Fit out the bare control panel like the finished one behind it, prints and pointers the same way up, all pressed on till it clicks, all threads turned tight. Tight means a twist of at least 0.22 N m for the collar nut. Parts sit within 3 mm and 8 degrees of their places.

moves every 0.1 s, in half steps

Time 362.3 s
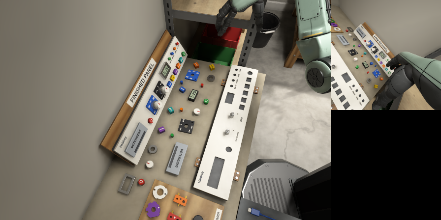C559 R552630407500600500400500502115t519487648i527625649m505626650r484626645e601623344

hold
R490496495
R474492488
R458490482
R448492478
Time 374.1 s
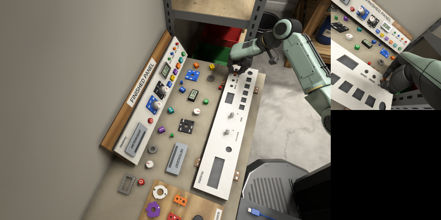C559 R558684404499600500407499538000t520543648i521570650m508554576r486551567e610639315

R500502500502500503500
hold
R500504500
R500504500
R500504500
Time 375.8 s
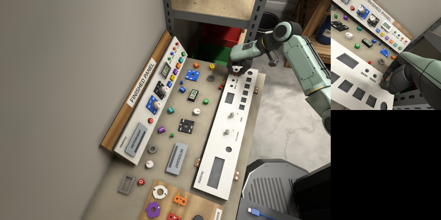C559 R558686404498600501408498538002t520541648i521571650m508554576r486551567e610639314

Rt500499500i500501500
Rt500498500i500502500
hold
Rm500499503r500499503
Rt500499500i499502500m500500505r500499506
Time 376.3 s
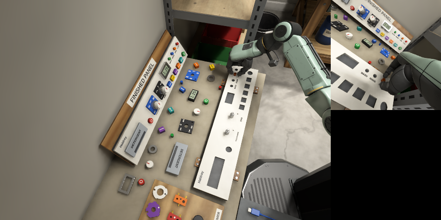C559 R558686404498600501408498538005t520539648i521573650m508553576r486550568e610639314

Rt500499500m500497507r500497508
Rm500500508r500499507
R499498498t500499500r500499506
R499496498m500502504
R500492500m500500503r500500502
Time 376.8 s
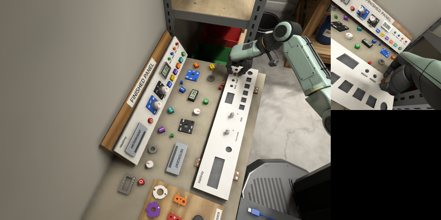C559 R558685404498600501408498538007t519538648i521575650m508553586r487548579e610639314

R500488500m500500503
R493486504500504500500t500495501i500504500
R481484512500510500500t500492501i499507500
R463486521499520498500t500493500
R442492532499530498500
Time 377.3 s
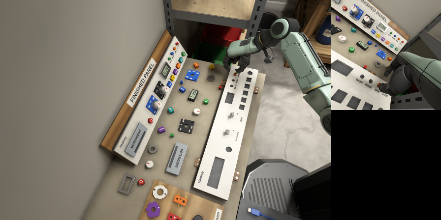C559 R553682407499600501411498546017t519531649i520581650m508553589r486548579e608638316

R429498538499536498500
R427500542500540500500i500501500
R427500542502540499500
R429500540502538499500
R429500538500538500500
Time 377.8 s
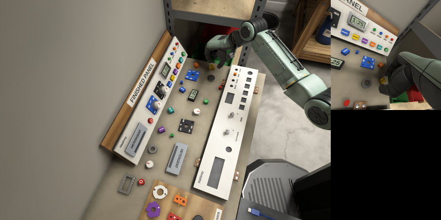C559 R534682418500600500433500574019t519530648i520582650m508553589r486548579e598634323

R431504537501538502500
R437508535503534501500
R447512531502528499500
R460516523503522501500
R475522513503514501500
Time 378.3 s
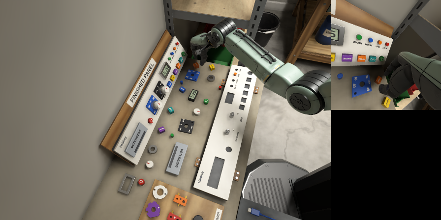C559 R518684427500600500458501591019t519530648i520583650m508553589r486548579e585626331

R490522506
R497514502500502500500
R500508500
hold
hold
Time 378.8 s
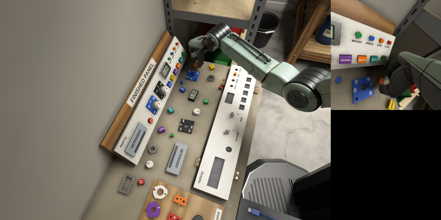C559 R516688428500600500461501592019t519530648i520583650m508553589r486548579e583625333

hold
R499510498
R499522498
R500522500
R500514500t500501500i500498500
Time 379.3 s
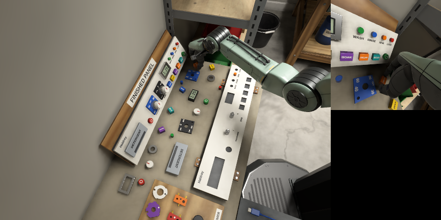C559 R516692427500600500461501592019t519530648i520583650m508553589r486548579e583625333

R500506500t500504500i500495500
Rt500508500i500494500
Rt500504500i501494500
Rt500503500i501494500
Rt500499500i500498500
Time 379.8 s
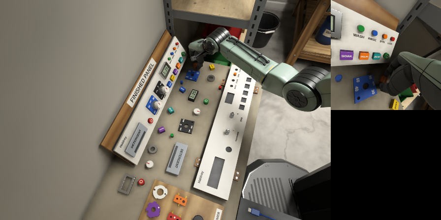C559 R516692427500600500461500592010t519535649i521576651m508553589r486548579e583625333

R500500500t500504499i500496499m500500499r500500499
Rt501509498i501493498m500499496r500500497
Rt501510497i501491497r500500496
R500496500m500500496
R500490500500502500500t501510498i502490497m500500496r500500497
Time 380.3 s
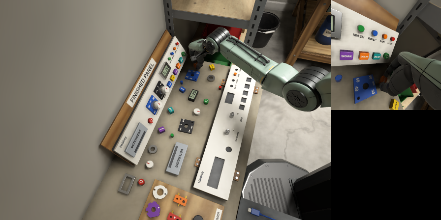C559 R516692428500600500461500592008t519536648i521575650m508552585r486548576e583625333

R507472496500504500500m500500496r500500497
R516458488500506500500m500500496r500500497
R536460470500514500500m500500496r500501497
R557468455500524500500m500500496r500501497
R574478441500532500500
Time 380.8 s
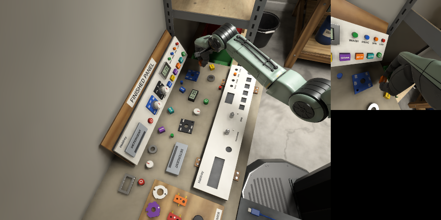C559 R524683422500600500472500596008t519536648i521575650m509552579r486549571e588631325

R587488431500538500500m500501497r500501497
R592496425499540498500
R595500426499542498500
R595502426499542498500m500501499r500502499
R593502427496542498500
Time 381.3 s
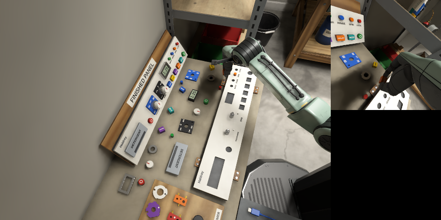C559 R549681402499600501509499600009t519536648i521575650m509554576r486551568e603640304

R588502430496538498500
R579502438499534498500
R560506453499526498500
R537512469498518497500
R519516485
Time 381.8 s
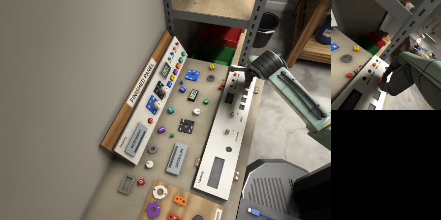C559 R567681388499600501535500594009t519536648i521575650m509554575r486552567e613643291

R505512497
R500508500
Rt502510497
hold
hold
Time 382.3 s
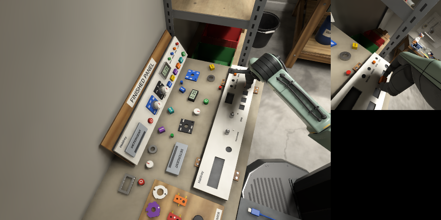C559 R568684387500600500537500593009t520537648i521575650m509554575r486552567e613643291

R502502499500506500500
R502502499500508500500
R500502500
R500504500500502500500
R500504500
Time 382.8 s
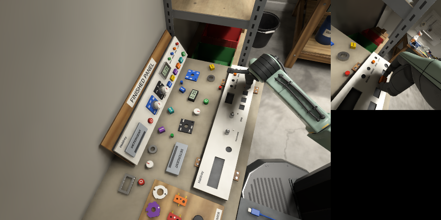C559 R568684387500600500541500591009t520537648i521575650m509554575r486552567e613643291

R500504500
R500506500
R500508500
hold
R500502500
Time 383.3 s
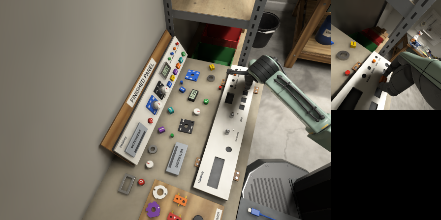C559 R568686387500600500541500591009t520537648i521575650m509554575r486552567e613643291

hold
hold
Rt501505499i500495499
Rt500501500i500499500
Rt500499500i500501500
hold
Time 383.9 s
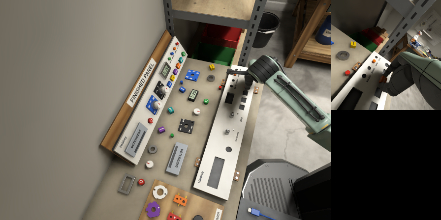C559 R568686387500600500541500591011t520535648i521576650m509554575r486552567e613643291

Rt500499500i500501500
Rt500499500i500501500
Rt501497500i500504500
hold
Rt500499500i499504500
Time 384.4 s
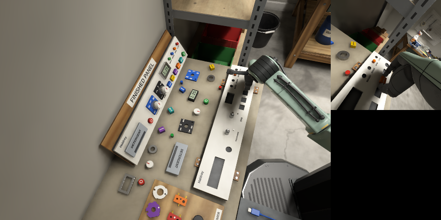C559 R568686387500600500541500591016t520532648i521579650m509554575r486552567e613643291

hold
hold
Rm500499503r500499503
R500498500m500499507r500499506
R500496500t500499500m499500508r500499506
R500492500m499500507r500499506
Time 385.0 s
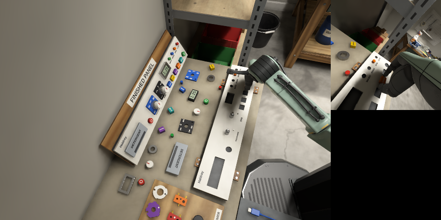C559 R568685387500600500541500591016t520532648i520581650m508553583r486551573e613643291

R500488500m500501504r500499505
R489484502t499503500i500496500m500499506r500498506
R472482504i500496499r500499503
R446486508500498500500t499500500i500499500r500499502
R416494513500496500500t500499500i500499500
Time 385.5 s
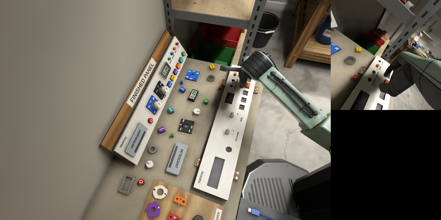C559 R559682388500600500540500592013t519534648i521579650m508552589r487549579e609642295

R403502514500496500500t501503499i501496499m500500499r500500499
R406508512500496500500t500501500i500499500m500500501r500500501
R427516508t500501500i500499500m500500501r500500501
R458526505499498503500t500503499i500497499m500500499r500500499
R485526502t500500501i499500500m500501500r500500499
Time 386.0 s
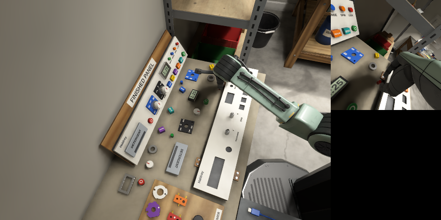C559 R540685390501600500538500592010t519535648i521576650m508552589r487548580e597639304

R496516500t500501500i500499500
R500508500t500503500i500497500m500500499r500500499
Rt500499500i500501500m500500501r500500501
hold
Rm500500501
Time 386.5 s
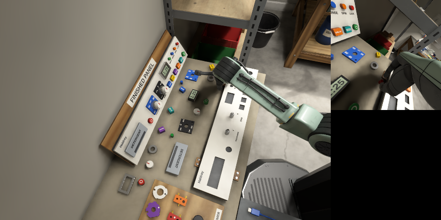C559 R540688391500600500538500593010t519536648i521576650m508553590r487548579e597639304

hold
R500506500
R499518498
R499524498
R500518500
R500510500t500503500i500499500
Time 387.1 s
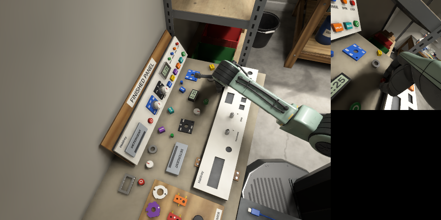C559 R540692391500600500538500593011t519535648i521576649m508553590r487548580e597639304

Rt500505500i500498501
hold
Rt500504500i500497500
Rt500504500i501495500
Rt500504500i501494500
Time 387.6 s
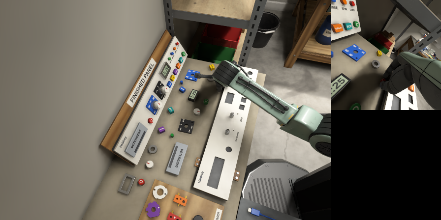C559 R540692391500600501538499593005t519540649i521575650m508552590r487548580e597639304

Rt500504500
Rt500501499i500498499
Rt501505498i501495498m500500498r500500498
Rt501508497i501492497m500499496r500500496
R500498500t501510497i501491497
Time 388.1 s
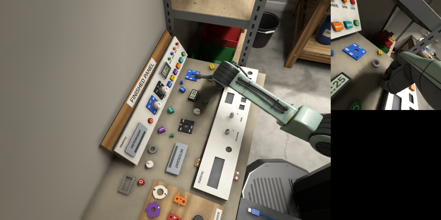C559 R540692390500600500538500593000t520543648i522570650m508552588r487549578e597639304

R500494500m500500496r500500496
R501480502500498500500m500500496r500500497
R504460502500496500500m500500496r500500497
R512448511500488500500m500500496r500501497
R525448524500474500500
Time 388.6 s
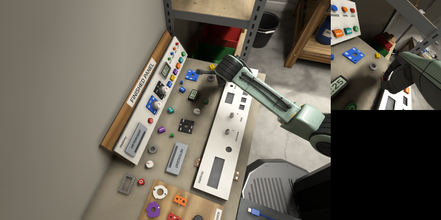C559 R541685392500600500533500594000t519543648i521570650m508552582r487549573e598640304

R534460535500464500500m500500496r500501497
R541478538500460500500
R541490538500458500500t501508498m500501497r500501497
R538496538502458499500
R538500538502460499500
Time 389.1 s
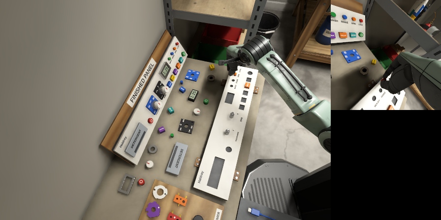C559 R550678401500600500500500600000t520543648i521570650m508553577r487550569e605641303

R537502536500462500500m500501499r500501499
R535504532500464500500
R531506530501468502500
R524512523501476502500
R516520514502486499500
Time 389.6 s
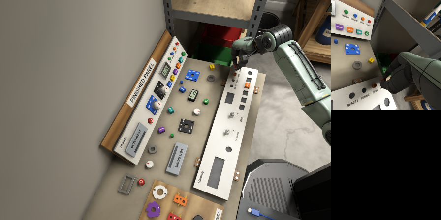C559 R560680411499600500464500593000t519543648i521570650m508554576r486551567e609641307

R506520506502492499500
R502516503
R501510502t501507498i501493498
Rt501506498i501494498
R501502502t501507498i501493498
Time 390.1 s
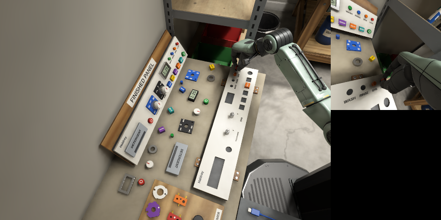C559 R561683411500600502461499592000t520543648i521570650m508554576r487551567e609641306

Rt501508498i501492498
hold
R501502502t501509497i501491497
R501504502i502490497
R501506502
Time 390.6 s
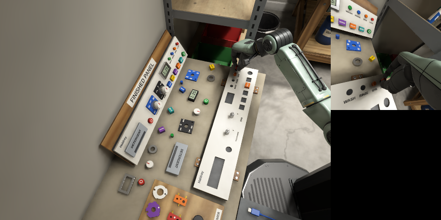C559 R561684412500600502461498592000t520543648i521570650m508554576r487551567e609641306

R500508500
R500508500
R501508502
R501506502t501508498i501492497
R501508502t501509498i501491497
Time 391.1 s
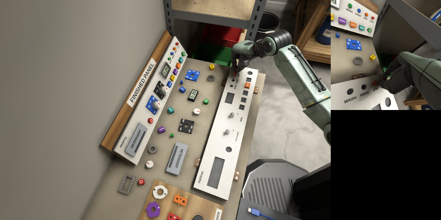C559 R561685411500600502461499592000t520543648i522570650m508554576r487551567e609641306

hold
hold
hold
Rt501507498i501493498
Rt500502499i500498499
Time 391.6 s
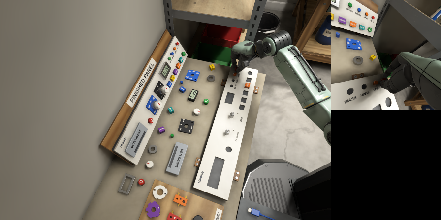C559 R561686411500600502461498592000t520543648i522570650m508554576r487551567e609641306

Rt500499500i500501500
hold
Rt500499500
Rt500499500i500501500
Rt500497500i499503500
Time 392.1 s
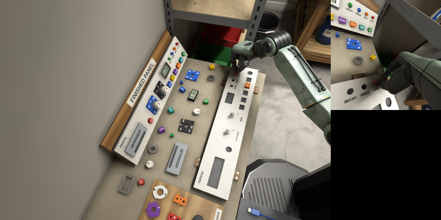C559 R561686411500600502461498592003t519541648i522572650m508554576r487551567e609641306

Rt500497500
Ri500502500
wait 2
Ri500499500
hold
R501498502
R501494502
R501490502
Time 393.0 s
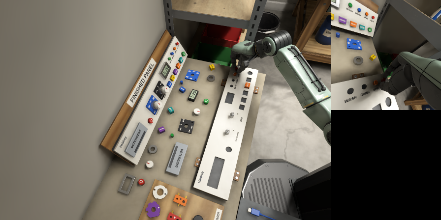C559 R561686411501600501461499592007t519538648i521574650m508554576r487551567e609641306

R498484501i500501500
R492480491497504502500t500495500i499505500m500501504r500499502
R482482483497508502500t500492500i498508500m500498508r500497509
R456490490500510500500m500499505r500497509
R432496505500512500500i499504500m500499507r500498508
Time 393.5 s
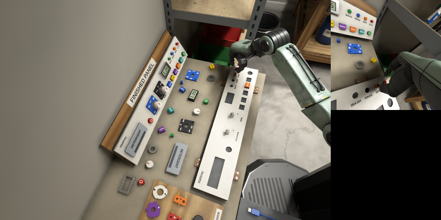C559 R558682409499600500465499594015t519533648i520580650m508553582r487549573e608641306

R422500533499510498500m499500506r500500504
R423502554499508498500m499500506r500500503
R433506554500506500500
R445514544501504502500
R468520528m500500501
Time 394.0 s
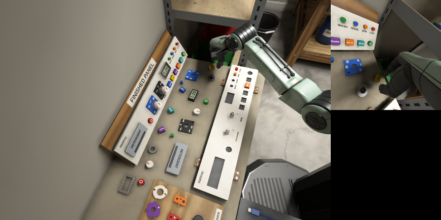C559 R537684421501600500473501596018t519530648i520583650m508553589r487548580e595634321

R486524511501502502500
R495520503
R498512501
hold
hold
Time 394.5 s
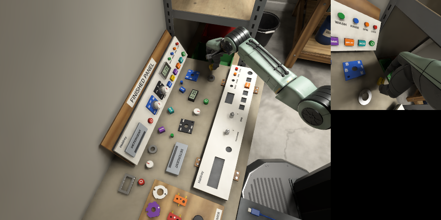C559 R534688423500600500474500597018t519530648i520583650m508552589r487548580e594633323

hold
R502512499
R500524500500502500500
R500522500
R500514500
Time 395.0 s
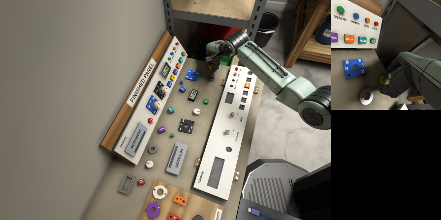C559 R534692423500600500475500597018t519530648i520583650m508552589r487548580e594633322

hold
hold
Ri500497500
Rt501504500i501494500
Rt501508500i501494500
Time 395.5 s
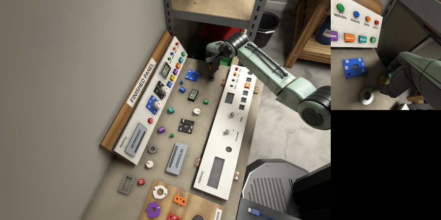C559 R535692423500600500475500597018t519530648i520582650m508552589r487548580e594633322

Rt501504501i501494500
Rt500503500i500495500
Rt500499500i500498500
Rt500505498i500495498m500500499r500500499
Rt500509497i501492497m500500496r500500496
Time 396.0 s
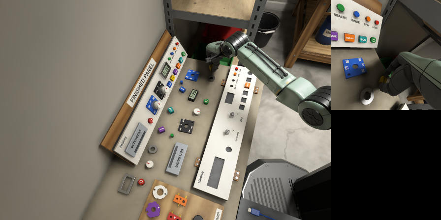C559 R535692423500600500475500597010t520535649i521575650m508553589r487548580e594633322

Rt501510497i502491497
R500496500t501510498i501491498m500500496r500500496
R500490500m500500496r500500497
R503474493500502500500m500500496r500500497
R508460483500506500500t501509498m500500496r500501497
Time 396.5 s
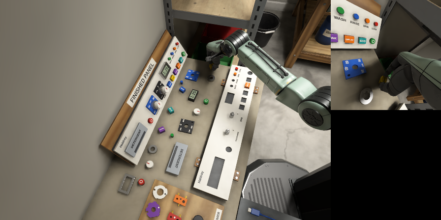C559 R535691422500600500475500597008t519537648i521575650m508553584r487548574e594634322

R520458457500516500500m500500496r500501497
R534464431500524500500
R543476411500528500500m500500497r500501497
R546488405499532498500m500500497
R547496402499534498500
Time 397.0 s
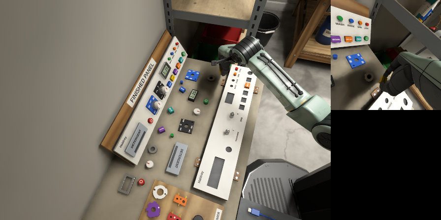C559 R544681403499600501498499600008t519537648i521575650m508553578r487550569e602640306

R547500402499534498500m500501498r500502498
R548502403497534499500
R547500406497534499500
R543502414498530497500
R536504425498524497500
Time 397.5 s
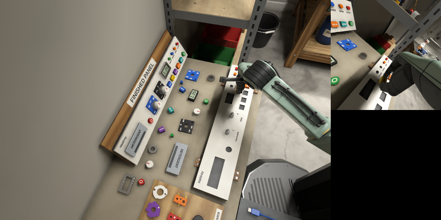C559 R557681377500600501529499596009t519537648i521575650m508554576r487552567e614643289

R525508449497518499500
R515514472497510499500
R506514487
R501512497499502498500
hold
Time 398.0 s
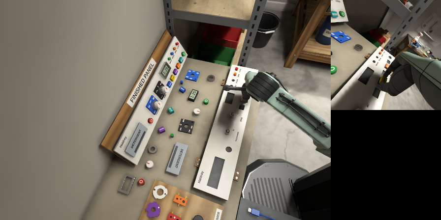C559 R561684369500600500538500593009t519537648i521575650m508554576r487552567e618643285

hold
hold
R502500499500502500500
R502502499500506500500
R499504498
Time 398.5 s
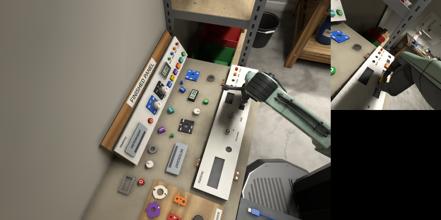C559 R561684369500600500540499591009t519537648i521575650m508554576r487552567e618643285

hold
R500504500
R500506500
R500508500
R500508500
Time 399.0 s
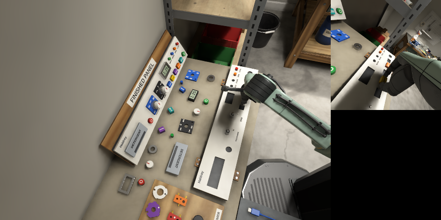C559 R561685369500600500540499591009t519537648i521575650m508554576r487552567e618643285

hold
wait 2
Rt501504499i501495499
Rt500499500i500499500
Ri500501500
hold
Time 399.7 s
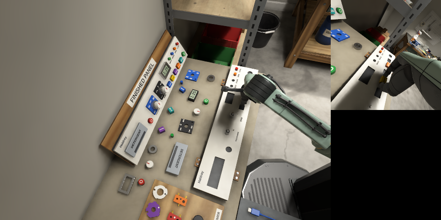C559 R561686369500600500540499591011t519535648i521576651m508554576r487552567e618643285

Rt500499500i500501500
Ri500501500
Rt500496500i499504500
Ri499505500
Rt500498500
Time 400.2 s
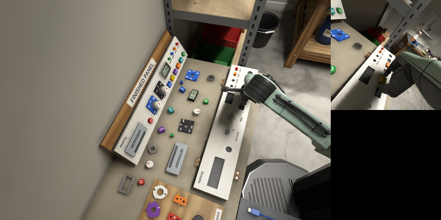C559 R561686369500600500540500591016t519532648i520579650m508554576r487552567e618643285

Rt500501500i499503500
Rt500501500m500500502r500499503
R500498500i500500499m500498508r500499506
Rt500499500m500498509r500499506
R500496500i500499500m500500506r500499507
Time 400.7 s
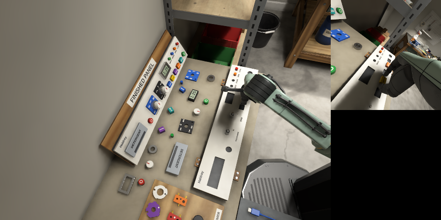C559 R561686369500600500540500591016t519532648i520582650m508552582r487551572e618643285

R500492500m500501505r500499506
R500488500m500501504r500498505
R492486498501502502500m500500503
R477484498500506504500m500500502
R454488494504512510500m500500502r500500501
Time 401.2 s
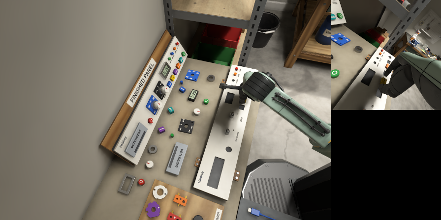C559 R557682369497600501544500590017t519532648i520582650m508552588r487548579e616643287

R426494492507518515500
R408498489511522517500
R400500488512524519500
R397502487513526520500
R397500487513526520500
